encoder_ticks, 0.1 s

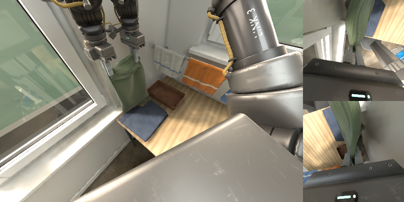R joints 130 8 -131 78 -66 45 39, 594 -161 441, 0 -1 -100, 90 43 0, 9. L joints 131 -9 -118 75 -68 47 109, 527 -20 451, 0 0 -100, -90 -43 0, 8. Torso joints 795. Base. Head -25 53. Camera 118 -31 723, 55 -26 -79, -42 -91 0
3527,2139,560,2933,1296,2564,2497,9,3534,1948,710,2904,1278,2584,3284,8,795,0,0,2048,1764,2646

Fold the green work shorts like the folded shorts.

3517,2177,582,3009,1314,2510,2544,6,3510,1961,744,2960,1285,2531,3338,7,795,0,0,2048,1764,2646
